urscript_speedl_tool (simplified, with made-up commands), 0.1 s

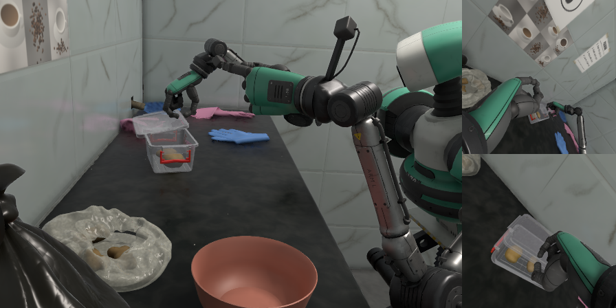R -128 279 1159, 3 100 2, -95 3 -30, 5, tips 17 31 107, 18 57 109, 6 45 63, -10 43 56, -22 42 51. L 56 96 762, -11 5 99, 99 2 11, 0, tips 32 -78 94, 29 -110 121, 5 -41 64, -10 -38 59, -22 -38 54. Camera 412, 2 31 95, 100 -6 0

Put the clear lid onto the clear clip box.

right: speedl(in_tool([0.005, -0.049, 0.060, 0.00, 0.00, 0.00]), a=5)
right: rq_move(255)
right: set_thumb([0.000, 0.000, 0.000])
right: set_index([0.000, 0.000, 0.000])
right: set_middle([0.000, 0.000, 0.000])
right: set_ring([0.000, 0.000, 0.000])
right: set_little([0.000, 0.000, 0.000])
left: speedl(in_tool([0.000, 0.000, 0.000, 0.00, 0.00, 0.00]), a=5)
left: rq_move(255)
left: set_thumb([0.000, 0.000, 0.000])
left: set_index([0.000, 0.000, 0.000])
left: set_middle([0.000, 0.000, 0.000])
left: set_ring([0.000, 0.000, 0.000])
left: set_little([0.000, 0.000, 0.000])
